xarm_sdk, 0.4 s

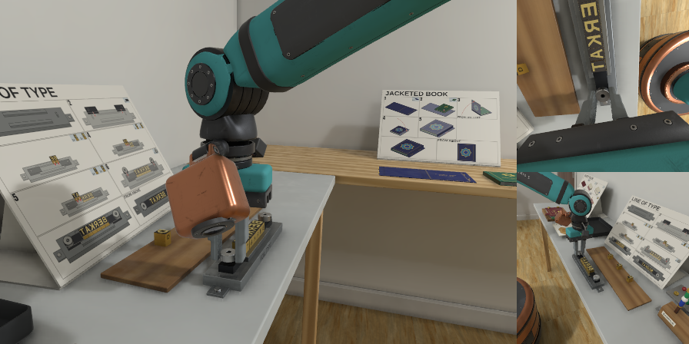R 549 -147 44, 0 0 -100, -98 -19 0, 23. Camera 330 274 262, 38 -90 -22, -92 -39 1
arm.set_servo_cartesian([549.5, -146.9, 43.6, 179.9, -0.1, -79.2])
arm.set_gripper_position(179)

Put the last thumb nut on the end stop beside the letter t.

arm.set_servo_cartesian([549.4, -146.8, 42.3, 179.8, -0.1, -139.8])
arm.set_gripper_position(0)
